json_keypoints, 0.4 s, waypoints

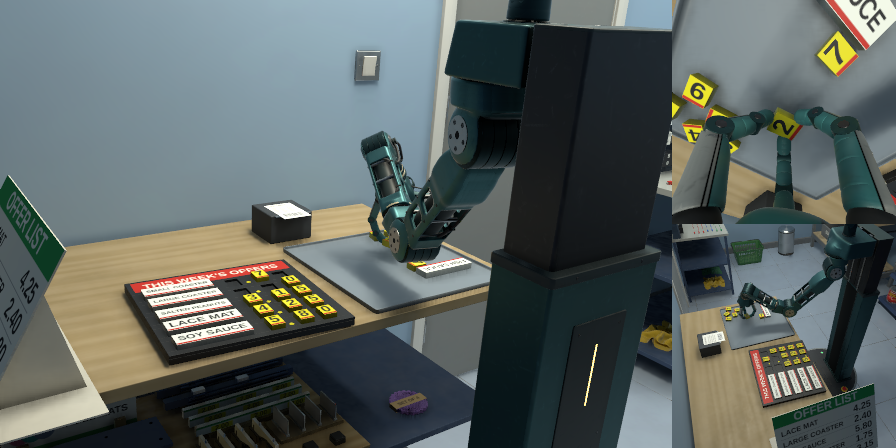R 530 -185 828, 0 0 -100, -15 99 0, 29, tips 0 -22 152, 20 11 152, -20 11 152. Base. Camera -674 781 1377, 79 -52 -32, -54 -84 5
{"arm": {"points": [529.6, -184.4, 948.2, 533.7, -209.0, 828.3, 526.3, -160.7, 828.1], "thumb": [0.0, -22.5, 151.6], "index": [19.8, 11.4, 151.9], "middle": [-19.8, 11.5, 151.9]}, "base": [0.0, 0.0, 0.000]}

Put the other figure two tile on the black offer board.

{"arm": {"points": [534.9, -27.8, 980.9, 543.9, -39.7, 860.6, 523.6, -12.2, 861.3], "thumb": [0.0, -13.5, 148.0], "index": [6.9, 4.1, 146.2], "middle": [-6.9, 4.1, 146.2]}, "base": [-0.1, 0.0, 0.000]}
